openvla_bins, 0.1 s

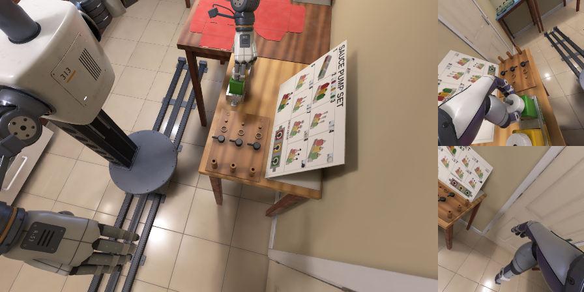R -215 162 409, 3 40 92, 97 20 -12, 96, tips 15 -12 123, 21 106 124, 4 106 125, -13 107 122, -28 104 102. L 71 -277 812, -1 41 91, -5 -91 41, 36, tips 16 -21 124, 24 -71 125, 6 -72 125, -10 -43 56, -22 -42 51. Base. Camera 1626, -3 -40 -92

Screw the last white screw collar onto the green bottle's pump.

128 128 128 128 128 128 255 128 128 128 128 128 128 128 128 128 128 128 128 128 128 128 128 128 128 130 146 169 55 128 128 128 128 128 128 128 128 128 128 128 128 128 128 128 128 128 128
